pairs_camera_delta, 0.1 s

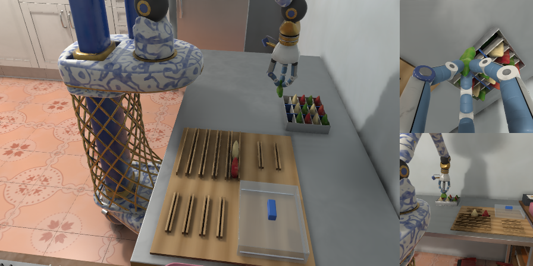R 282 -177 1073, 4 73 69, 99 -13 9, 10, tips 0 -12 146, 12 6 146, -11 6 146. Base. Camera 629, 2 -80 -60

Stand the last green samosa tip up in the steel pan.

position x=+33 y=-18 z=+29 rotation rx=-0.5 ry=+0.2 rz=-1.0 grip=-10 thumb thumb_x=+0 thumb_y=+4 thumb_z=-2 index index_x=-3 index_y=-4 index_z=-2 middle middle_x=+3 middle_y=-2 middle_z=-2 | base forward=+0 left=+0 turn_left=+0.0
